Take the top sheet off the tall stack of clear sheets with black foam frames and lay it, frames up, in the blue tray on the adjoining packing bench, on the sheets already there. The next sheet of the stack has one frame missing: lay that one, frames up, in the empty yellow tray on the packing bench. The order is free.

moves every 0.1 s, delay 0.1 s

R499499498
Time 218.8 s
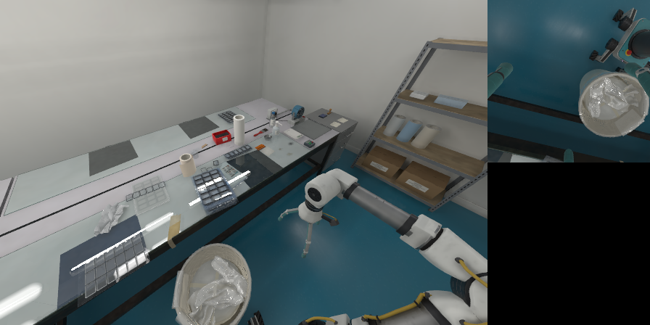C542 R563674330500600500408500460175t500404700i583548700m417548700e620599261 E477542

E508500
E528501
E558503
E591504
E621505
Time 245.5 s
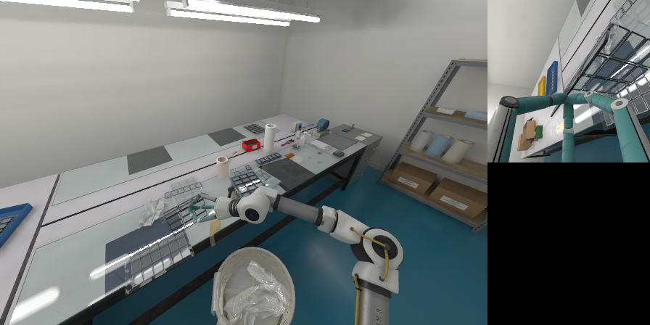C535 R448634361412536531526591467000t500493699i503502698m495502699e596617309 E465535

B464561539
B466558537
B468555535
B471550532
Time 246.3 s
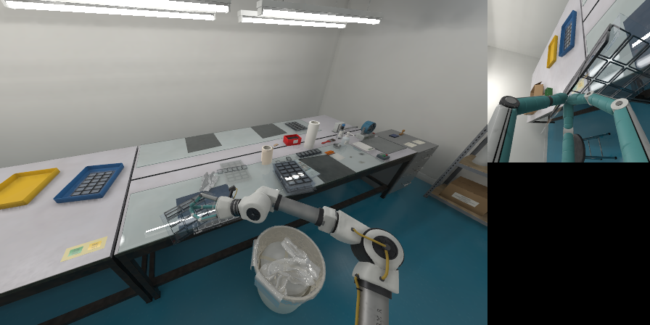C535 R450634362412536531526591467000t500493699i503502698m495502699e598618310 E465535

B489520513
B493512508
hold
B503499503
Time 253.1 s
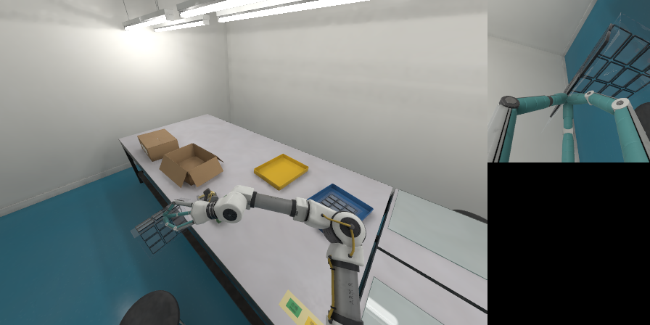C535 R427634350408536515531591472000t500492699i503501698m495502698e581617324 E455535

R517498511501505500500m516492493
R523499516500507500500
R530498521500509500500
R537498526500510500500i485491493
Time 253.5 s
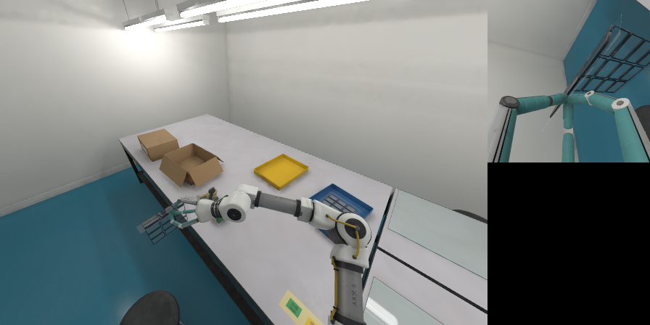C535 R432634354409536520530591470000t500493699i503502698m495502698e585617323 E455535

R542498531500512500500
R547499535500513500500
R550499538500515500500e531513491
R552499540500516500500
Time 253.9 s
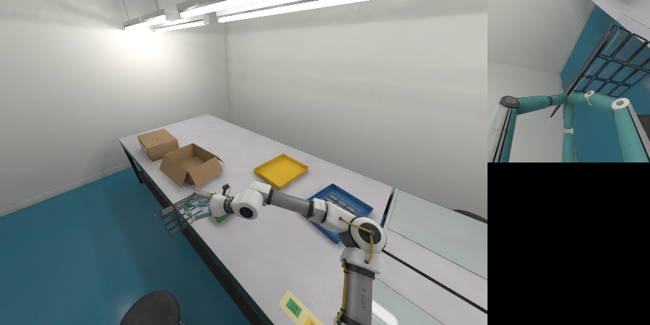C535 R445634365412536531525591466000t500493699i503502698m495502698e595618319 E455535

R553499541501516499500
R553498541501516499500
R554498540500516499500
R554498540500516500500
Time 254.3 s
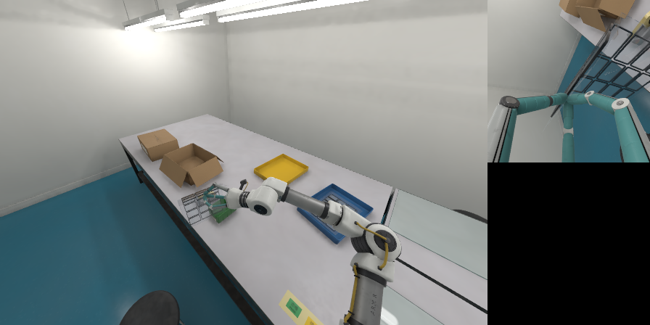C535 R462634380419536546519591463000t500493699i503502698m495502698e604622316 E455535

R554499540500516500500
R554499540500516500500e519522496
R554499539500516500500
R555499538500517500500
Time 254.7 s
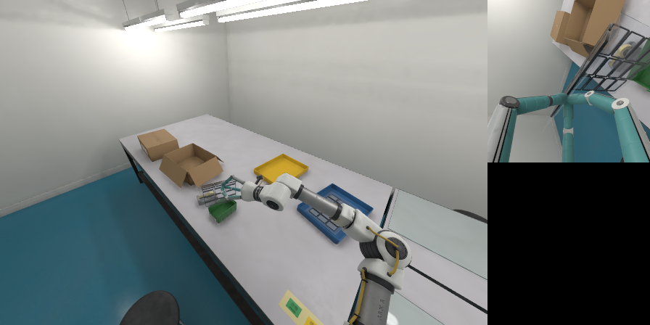C535 R480634394428536559512591460000t500493699i503502698m495502698e611628313 E455535

R556499536500517500500
R558500534500517499500
R559500532500517499500
R560501531500516499500
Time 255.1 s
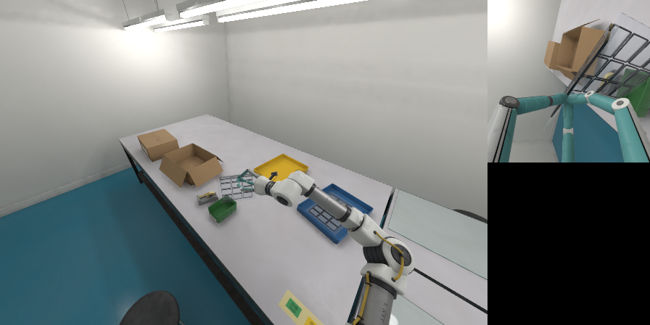C535 R499634408439536571504591458000t500493699i503502698m495502698e616635312 E455535

R560501529501516500500
R561501527501516500500
R562502525500516500500
R563502523500516500500e491563514
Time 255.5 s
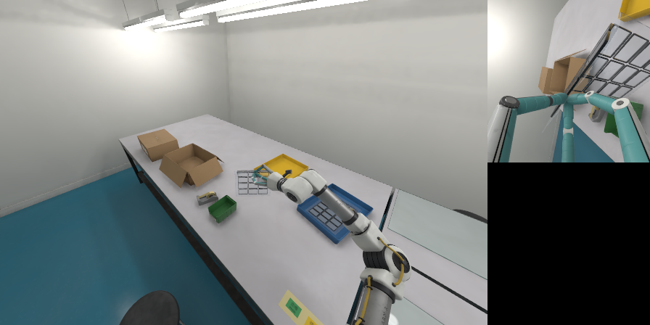C535 R520635419453536581497591458000t500493699i503502698m495502698e620646312 E455535

R563502520500515500500e488565513
R565504518500515500500e485558511
R567504516500515499500
R568504514500515499500
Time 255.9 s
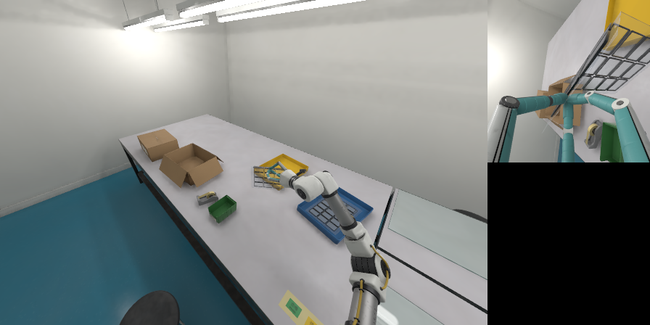C535 R542636427467536587490591459000t500493699i503502698m495502698e617666316 E455535

R568504512500514499500
R568504510500514500500
R568504509500514500500
R568504507501514500500
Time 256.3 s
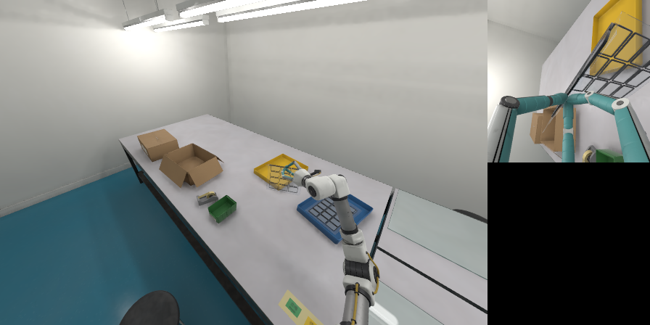C535 R564638432480536591484591461000t500493699i503502698m495502698e614677317 E455535

R568504506501514500500
R568505505500514500500
R569504505500514500500
R568505505500514499500
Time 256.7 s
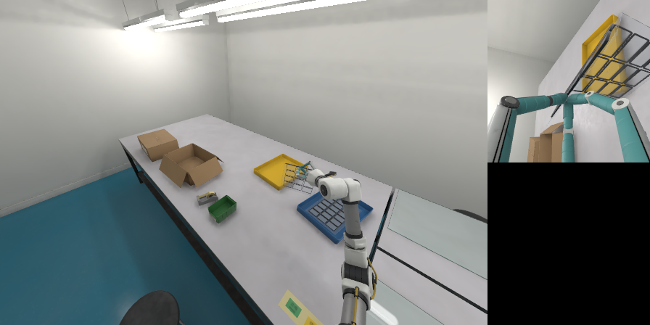C535 R588640435494535593478591464000t500493699i503502698m495502698e614684315 E455535

R568505505500514499500
R568505505500514499500
R568505504500514500500
R568505504500514500500
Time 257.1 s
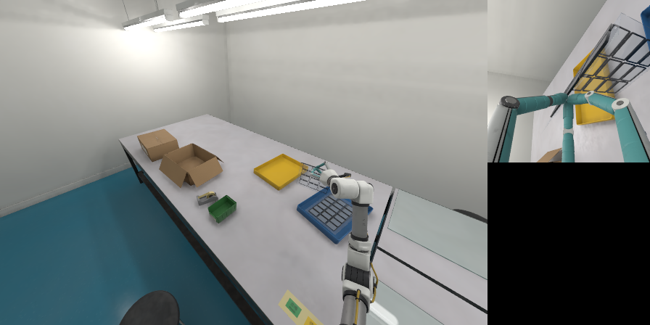C535 R611642437508536593473591467000t500493699i503502698m495502698e614686314 E455535

R568504505501514500500
R567504505501514500500
R566504505501513500500
R563504504500513500500
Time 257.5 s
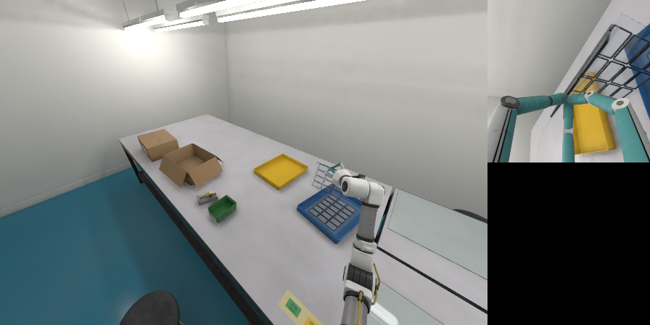C535 R634645439522536591468591472000t500493699i503502698m495502698e615686313 E455535

R560503504500512499500
R554503503500511499500e510482497
R547503503500510499500
R538502502501508500500
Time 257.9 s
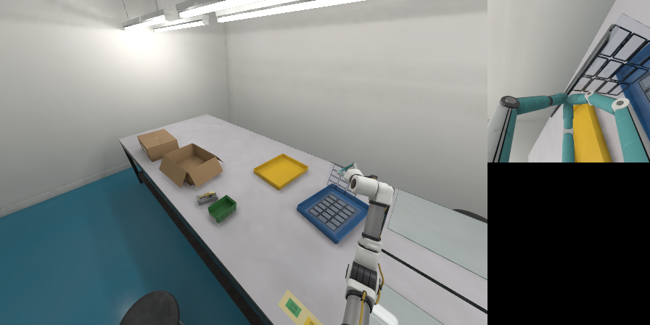C535 R655646441534536587465591476000t500493699i503502698m495502698e617682313 E455535

R529500501501506500500
R521500500501504500500
R515498499500503500500
R509498498500502500500
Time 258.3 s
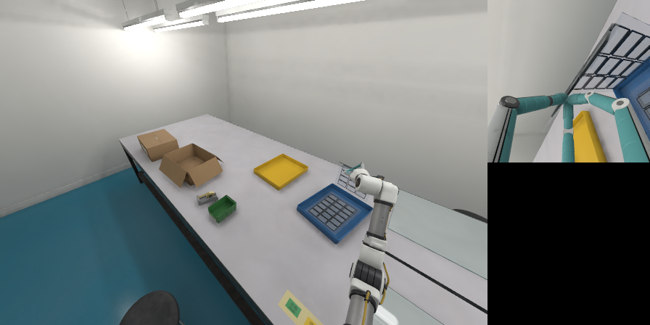C535 R666648442540536584463591479000t500493699i503502698m495502698e618678312 E455535

R504498498
hold
hold
hold
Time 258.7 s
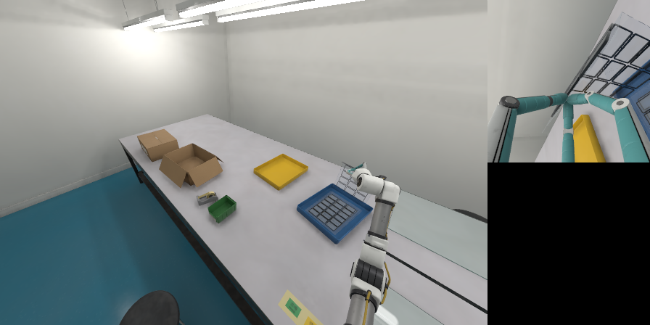C535 R669648442542536583463591480000t500493699i503502698m495502698e619677312 E455535

hold
hold
hold
hold
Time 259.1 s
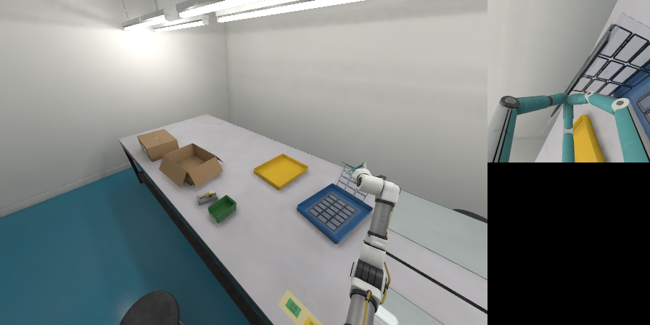C535 R669648442542536583463591480000t500493699i503502698m495502698e619677312 E455535

hold
hold
hold
hold
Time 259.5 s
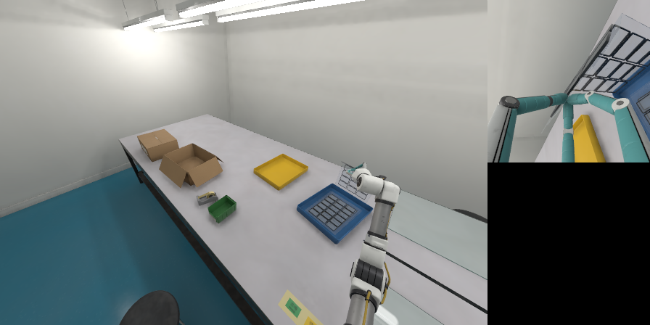C535 R669648442542536583463591480000t500493699i503502698m495502698e619677312 E455535

hold
hold
hold
hold
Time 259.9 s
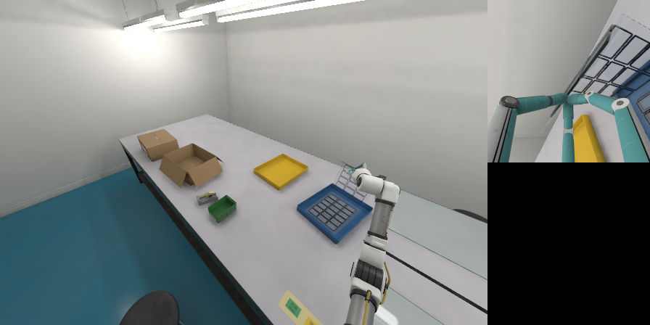C535 R669648442542536583463591480000t500493699i503502698m495502698e619677312 E455535

hold
hold
hold
hold
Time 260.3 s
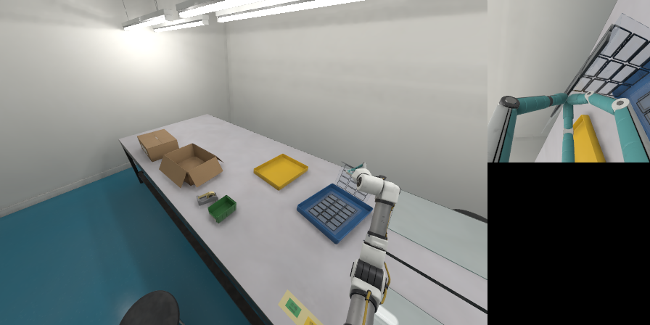C535 R669648442542536583463591480000t500493699i503502698m495502698e619677312 E455535

hold
R494502494e502504498
R490507491e503511495
R491513492e502516494
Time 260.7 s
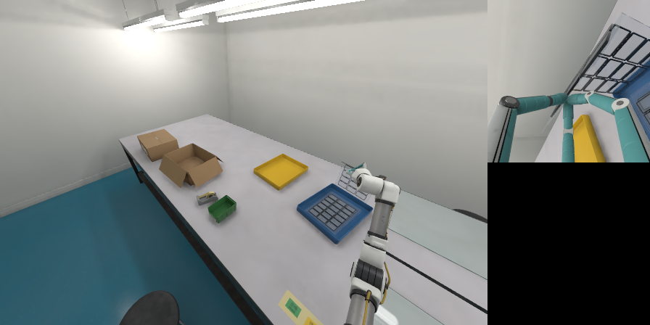C535 R669648442542536583463591480000t500493699i503502698m495502698e619677312 E455535

R496518495e501516494
R501523499e502514493
R502529499e503516491
R493533493e506524485
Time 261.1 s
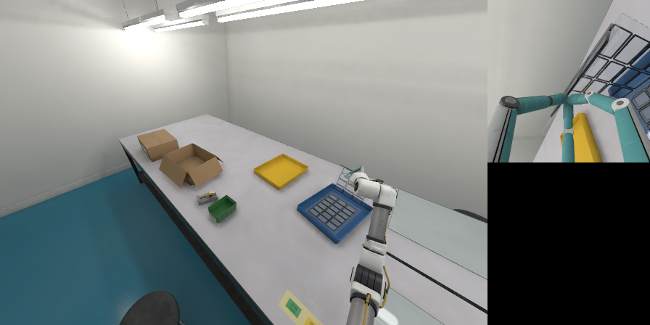C535 R667654441542536583463591480000t500493699i503502698m495502698e619683310 E455535

R480537485500500499500e506534480
R465539476e503544475
R456540469e499549474
R452539466
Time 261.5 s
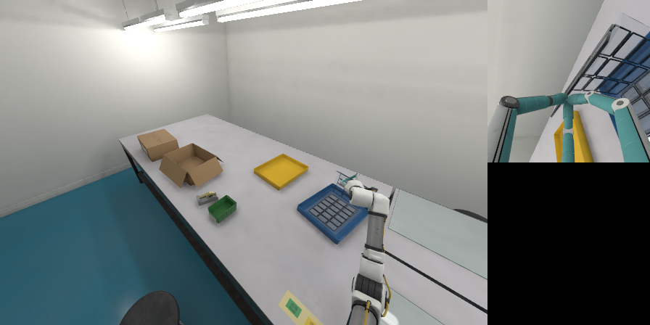C535 R662665437542536583463591480000t500493699i503502698m495502698e621693304 E455535

R452540467
R457541472e494540474
R465543476e501530471
R474546481e509519468
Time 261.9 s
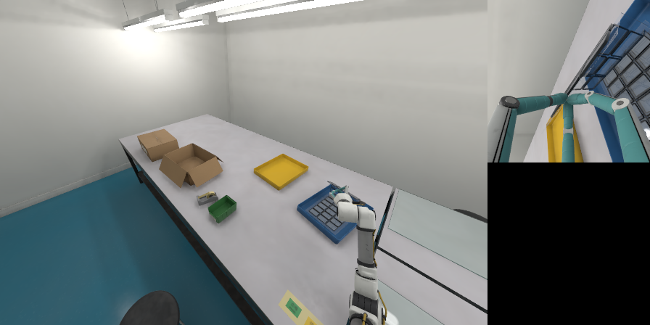C535 R647679428542535583464591480000t500493699i503502698m495502698e620709295 E455535

R481548486e515510468
R486546489499500502500e513506474
R489542491498500504500e507507481
R490539492496500507500
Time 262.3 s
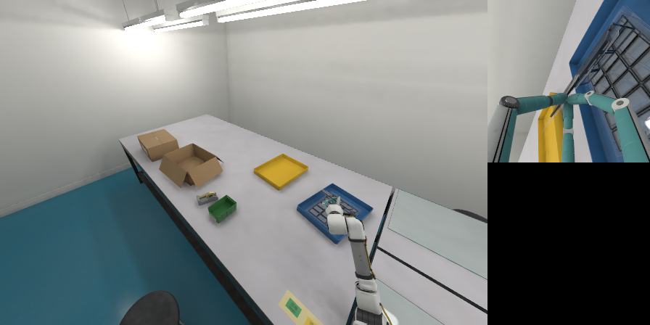C535 R639695423542535583463591480000t500493699i503502698m495502698e623714285 E455535

R491537493495499509500
R491536494493499511500
R492535494492500512500
R494536494491500513500
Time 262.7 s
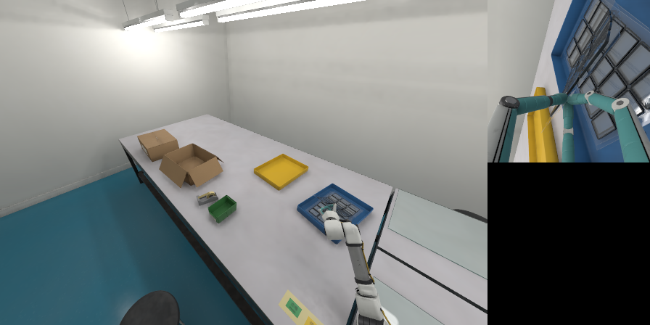C535 R636707421539543582456586476000t500493699i503502698m495502698e623717282 E455535

R495535494491500512500
R500497501501500499500
hold
hold
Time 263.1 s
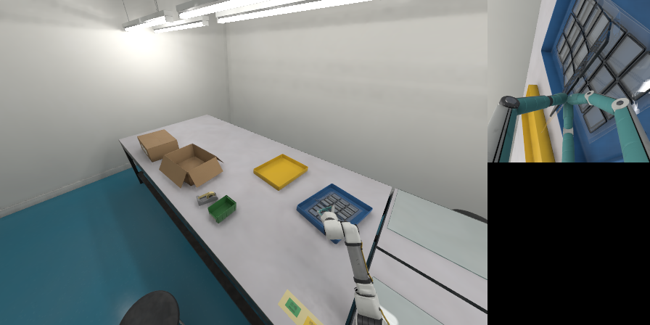C535 R634711421536547580452583473000t500493699i503502698m495502698e622717283 E455535

R500500500500500500500
hold
R500500500e502497500
Re506493499
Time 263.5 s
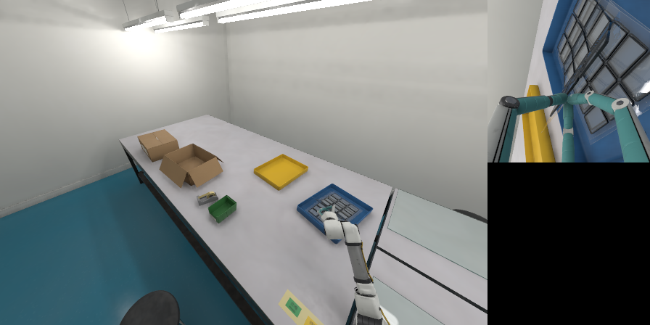C535 R635711421537547580453584473000t500493699i503502698m495502698e623717283 E455535

Ri486491494e509490498
Rm515491493e510488498
hold
Ri487491493
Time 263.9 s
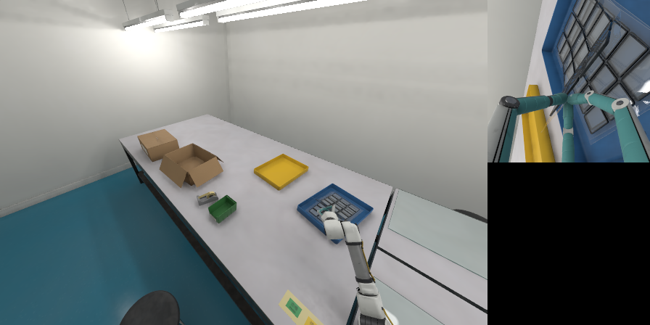C535 R635711421537547580452584473000t500493699i503501698m495502698e625715282 E455535

Rm514492493
Ri488492493
Ri487492493
Rm515492493e509488499
Re517477497
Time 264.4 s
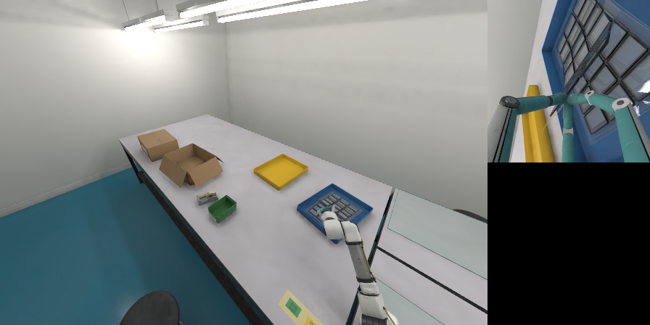C535 R635711421537547580452584473000t500493699i503502697m495502698e626714282 E455535

Ri486491494e523468495
R500498498e522467496
Rm516492493e521465497
Re519465498
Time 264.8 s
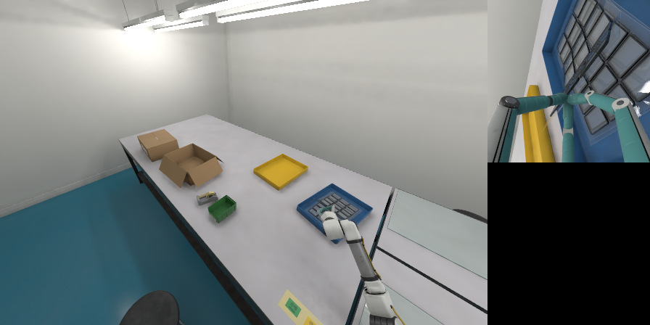C535 R635711421537547580452584473000t500493699i503502698m495502698e631706280 E455535

R500498499i485491493e517466498
Re515464500
Re513466500
Re511465502
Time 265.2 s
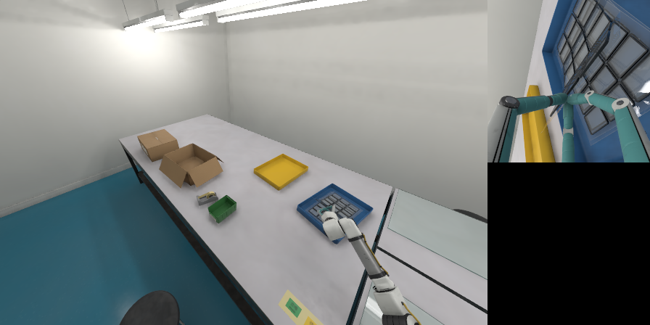C535 R635711421537547580452584473000t500493699i503502698m495502698e638695278 E455535

Re509469502
hold
hold
hold
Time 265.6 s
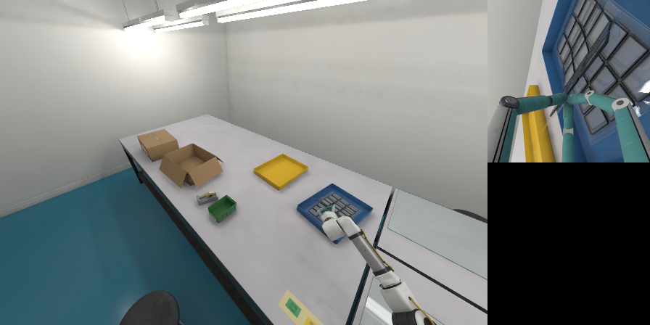C535 R635711421537547580452584473000t500493699i503502698m495502698e641685278 E455535

hold
R499501498499500501500
R498505497498500503500
R498511496497500505500
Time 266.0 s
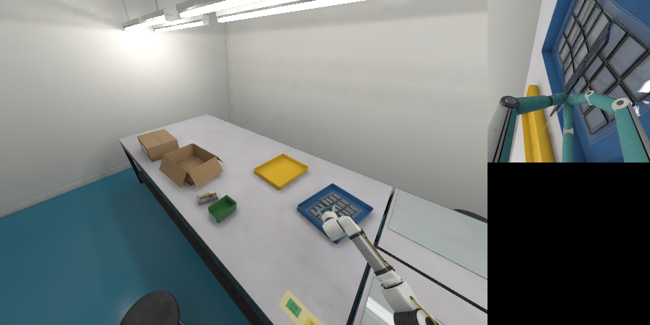C535 R635711421536547580452583473000t500493699i503502698m495502698e641684278 E455535

R498514495496500506500e499498503
R498516495496500507500
R497516495496500507500
R497514495496500506500
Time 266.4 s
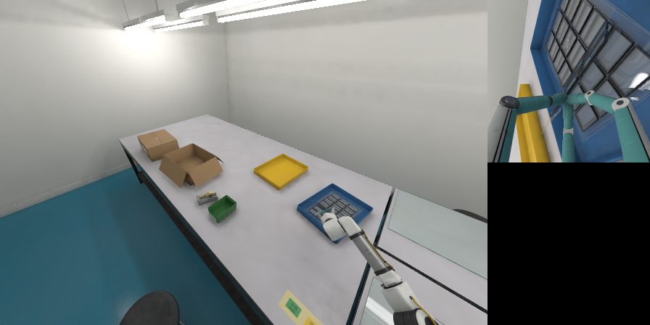C535 R634717420533553578446579469000t500493699i503501698m495502698e641684278 E455535

R498512496497500505500m516491493
hold
hold
hold
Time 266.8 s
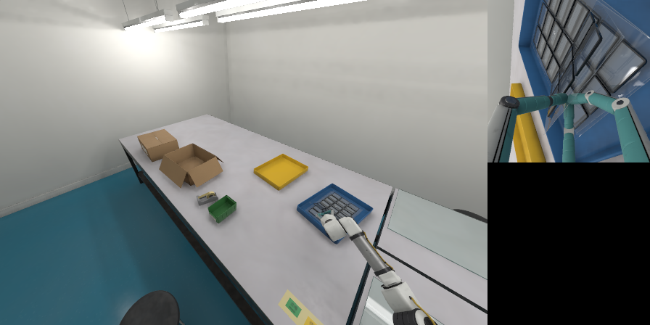C535 R633721419530557576442575467000t500493698i504501698m496503699e641685278 E455535

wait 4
R499499499
hold
hold
hold
R500498499t500509497i488494495m512493495
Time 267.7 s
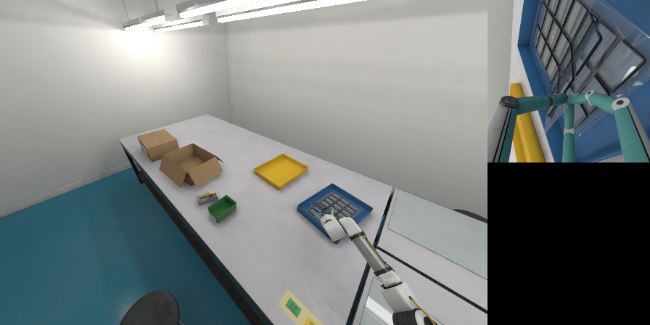C535 R633721419530557576442575467000t500493698i504502698m496503699e641685278 E455535

Rt500503499i496498499m504498499
Rt500499500i501500500m499500500
Rt500499500i501500500m499500500
Rt500498500i501500500m498500500
Rt500498500i502501500m498501500
Rt500494500i506503500m494503500
Rt500489500i511506500m489506500
Rt500492501i509506501m491505500
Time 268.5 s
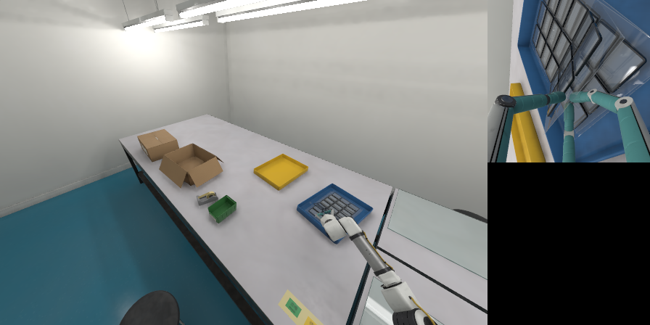C535 R633721419530557576442575467011t500486699i509505699m490506699e641685278 E455535

Ri506504501
R499497498
R494494495m499500500
R489489491499500500500i501501500
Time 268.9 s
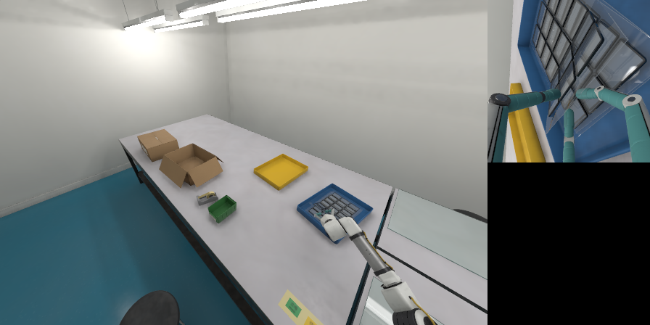C535 R633721419530557576442575467027t500480700i517509700m483510699e641685278 E455535

R484484488
R482479487
R481474487
R482468487e500493504
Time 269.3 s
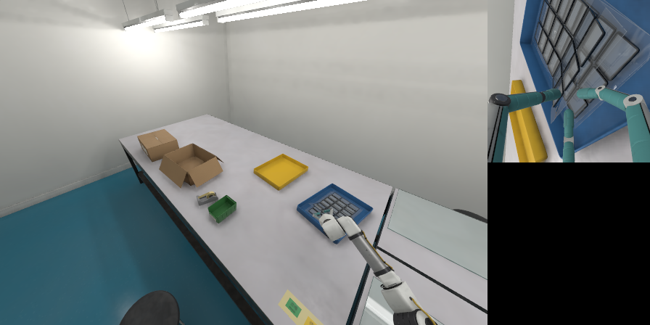C535 R628717416530558576442574466028t500480700i518510700m482510699e641685278 E455535

R482460488e500491506
R484452488e499491508
R486445490501500498500e498489511
R489440492503500495500
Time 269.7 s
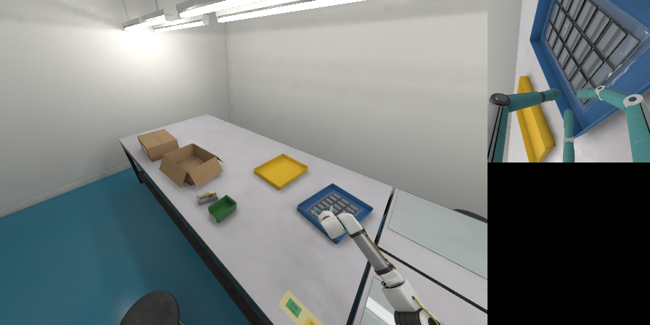C535 R622704412530558576442574466028t500480700i518510700m482510699e642682279 E455535

R492436495505500492500
R493434497506500490500
R489439500507497490500
R484449502506493490500
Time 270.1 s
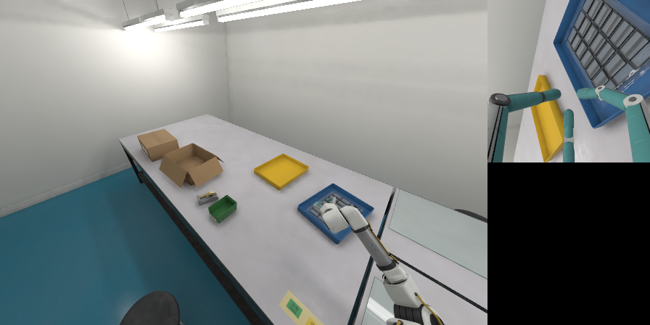C535 R621683410534551579449580470028t500480700i518510700m482510699e641679282 E455535

R480464504503487491500e499493505
R480476505501483492500e502495499
R478485505499480493500
R476491506499478494500
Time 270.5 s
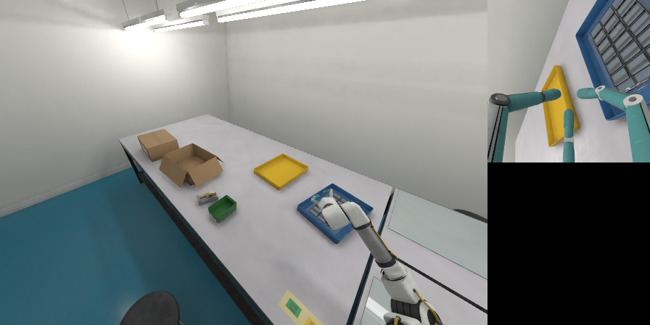C535 R613672413528546585462586466028t500480700i518510700m482510699e640677285 E455535

R473493508499477494500
R472494508499477494500
R471494508499477494500
R470495508499477495500
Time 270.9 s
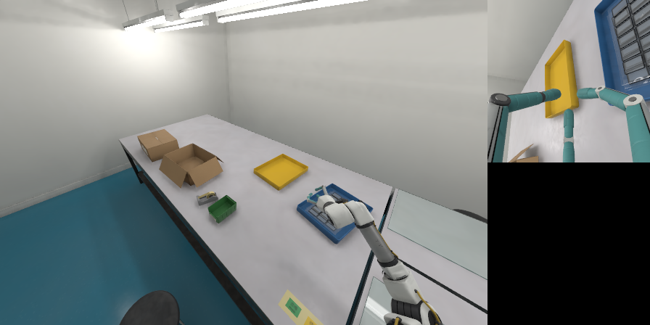C535 R603670417509546588478587457028t500480700i518510700m482510699e640677285 E455535

R470495509498477495500
R471495509498477495500
R470495509498477494500
R471495509499477494500
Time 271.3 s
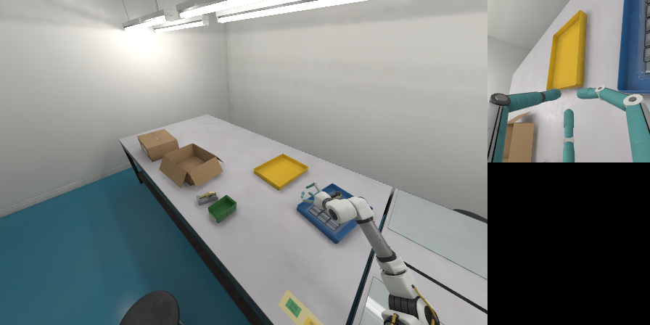C535 R592669420489548587495587451028t500480700i518510700m482510699e639676287 E455535

R471494509499477494500e494489515
R472494509499478495500e492489516
R475494508499480496500
R478494507499483496500
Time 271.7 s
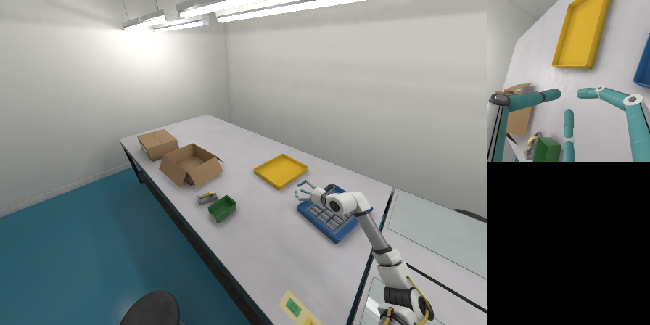C535 R582668423471551581514586450028t500480700i518510700m482510699e637673292 E455535

R483496505500487497500
R486496503500490497500
R492497501
hold
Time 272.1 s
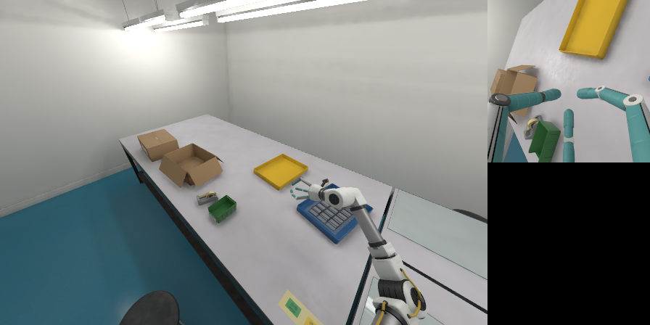C535 R575667425461553575524585453028t500480700i518510700m482510699e634671296 E455535

R499498499500499500500
hold
hold
hold
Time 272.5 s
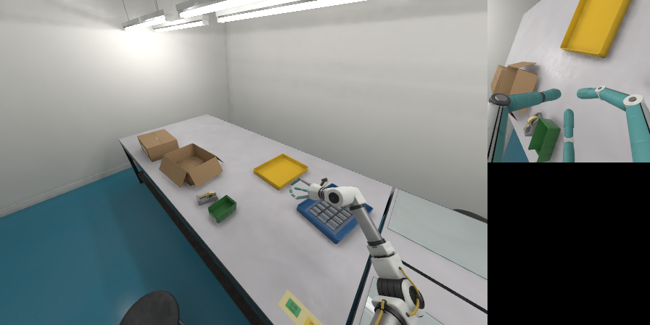C535 R575667425460553575525585453028t500480700i518510700m482510699e633671297 E455535

B499501500
B496503498
B490507495
B484511492
B479515489
